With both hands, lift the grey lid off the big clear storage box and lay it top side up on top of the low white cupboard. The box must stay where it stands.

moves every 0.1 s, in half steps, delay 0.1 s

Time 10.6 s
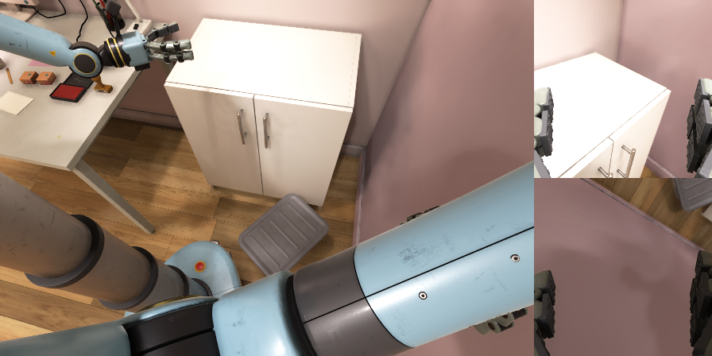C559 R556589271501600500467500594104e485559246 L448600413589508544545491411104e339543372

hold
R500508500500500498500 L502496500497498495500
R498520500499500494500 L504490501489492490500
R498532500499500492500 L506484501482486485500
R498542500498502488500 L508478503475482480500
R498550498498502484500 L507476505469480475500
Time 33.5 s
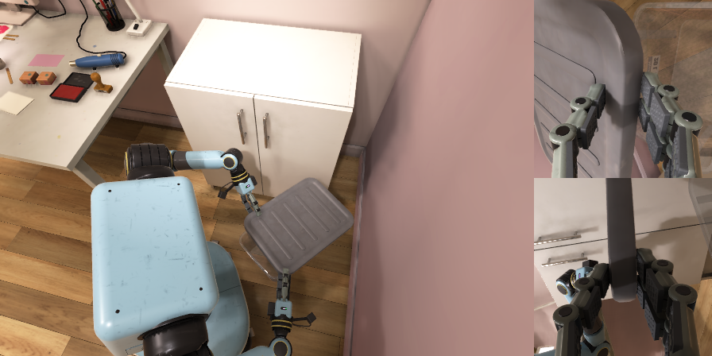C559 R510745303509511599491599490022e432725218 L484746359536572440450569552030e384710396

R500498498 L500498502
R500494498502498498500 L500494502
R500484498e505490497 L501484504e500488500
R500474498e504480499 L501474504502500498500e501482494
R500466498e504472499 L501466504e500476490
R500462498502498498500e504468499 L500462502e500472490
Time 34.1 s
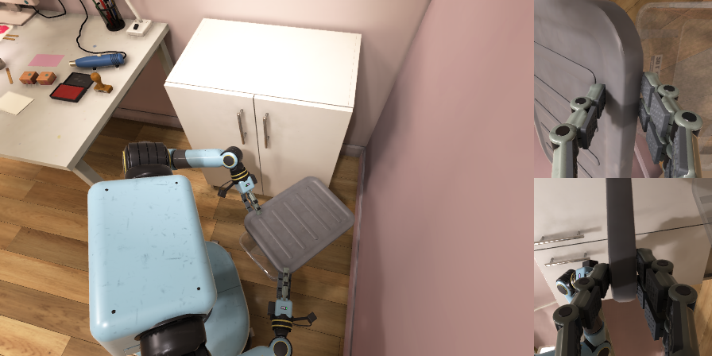C559 R510740304509511599492599490022e432721218 L484741359536571440450569552030e384706395

R500452498e503464496 L501452504e501466496
R500446498e503462496 L499446504e502460500
R500448498502498498500e503462496 L499448504e500462498
R498456498e503462496 L500456502e501466492
R498460498e502464498 L500460502e502468490
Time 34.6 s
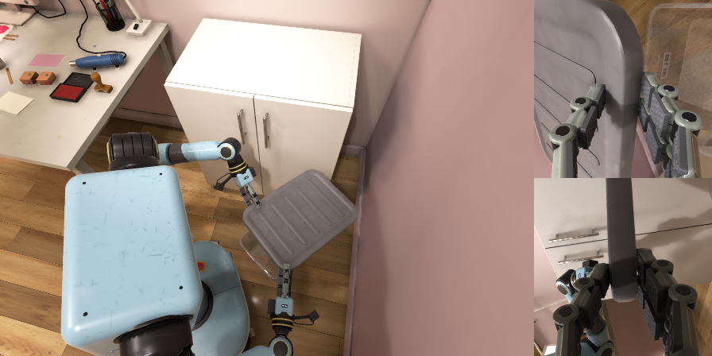C559 R511727304509511599492599490022e431710218 L484728359537571440450569552030e384697394

R500462498e502464498 L500462502e502470488
R500460498e502462498 L500460502e502468490
R498462498e502462498 L499460504e502468490
R498460498e502462498 L499458504e501466492
R498460498e502462498 L500460502e502466490
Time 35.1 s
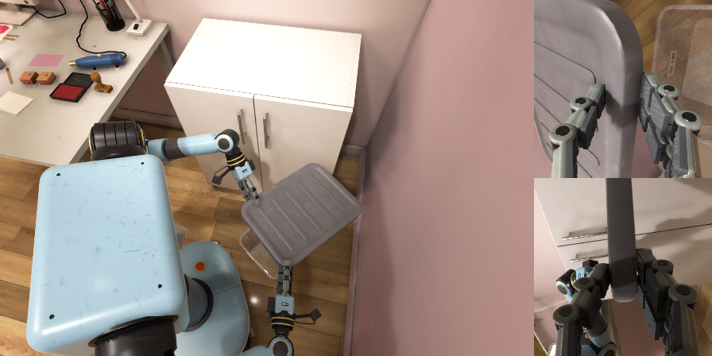C559 R510716304509511599492599490022e431700218 L484717360536571440450569552030e385688391

R500458498e503462496 L500458502e501464492
R500460498e502462498 L500460502e501464492
R500462498e502462498 L500462502e502466490
R498460498e502462498 L500460502e501464492
R498458498e502460498 L499456504e503462494
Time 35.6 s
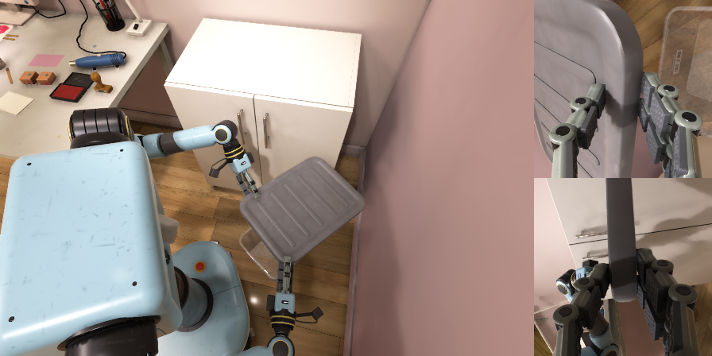C559 R511705304509511599492599490022e431690218 L484706359537571440450569552029e385679388

R498458498e502460498 L499456504e503462494
R498458498e502460498 L500458502e501462494
R498460498e503460496 L500460502e501464494
R498462498e504462499 L500462502e501464492
R500462498e504462499 L500462502e501464494
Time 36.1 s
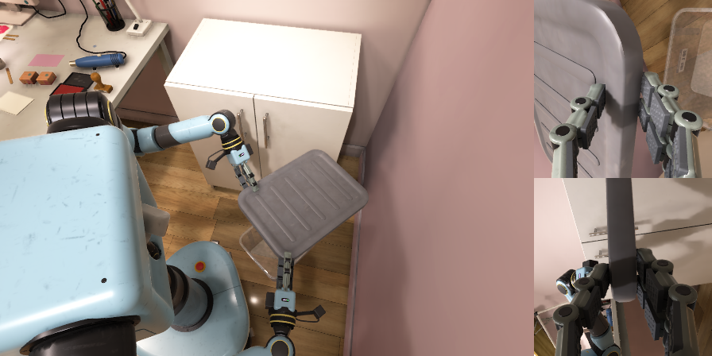C559 R510693304509511599492599490022e431679218 L484695359536571440450569552029e386669386

R500462498e504462499 L500460502e501464494
R498462498e502460498 L500462502e501464494
R498462498e502460498 L498462502e501462494
R498462498e504460499 L498464502e501462494
R498468498502498500500e504460499 L500468502e502464490
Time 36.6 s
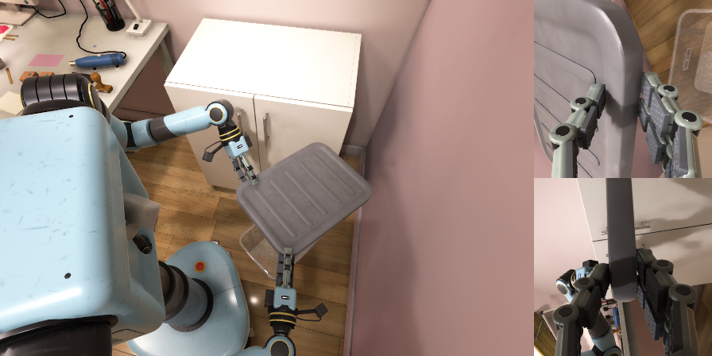C559 R510683304509511599492599490022e431668219 L484684359536571440450569552029e386659384

R498476498e504464499 L500476502502500502500e504470488
R500484498e504478499 L500484502e501480494
R500494498e504492499 Le500492500
hold
hold
